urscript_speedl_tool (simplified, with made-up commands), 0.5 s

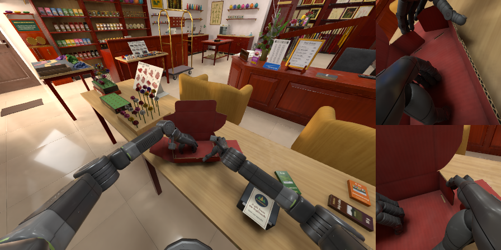R 119 539 443, -50 78 36, 55 -3 83, 96, tips 16 -37 106, 20 128 108, 4 131 107, -12 131 105, -31 125 83. L -2 582 460, 0 100 1, -98 0 -20, 50, tips 14 -15 124, 21 -81 125, 4 -80 125, -12 -81 122, -27 -83 109. Base. Head 2 38. Camera 1399, 0 64 77, 100 0 0

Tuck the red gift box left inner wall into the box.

right: speedl(in_tool([0.000, 0.000, -0.010, 0.13, -0.48, -0.07]), a=5)
right: rq_move(0)
right: set_thumb([0.000, 0.000, 0.000])
right: set_index([0.002, 0.002, -0.001])
right: set_middle([0.000, -0.002, 0.002])
right: set_ring([0.000, 0.000, 0.000])
right: set_little([0.000, 0.000, 0.000])
left: speedl(in_tool([0.000, 0.001, 0.000, 0.00, 0.00, 0.00]), a=5)
left: rq_move(120)
left: set_thumb([0.000, 0.000, 0.000])
left: set_index([0.000, 0.000, 0.000])
left: set_middle([0.000, 0.000, 0.000])
left: set_ring([0.000, 0.000, 0.000])
left: set_little([0.000, 0.000, 0.000])
set_base([0.000, 0.000, 0.000])
set_head([0.00, 0.00])
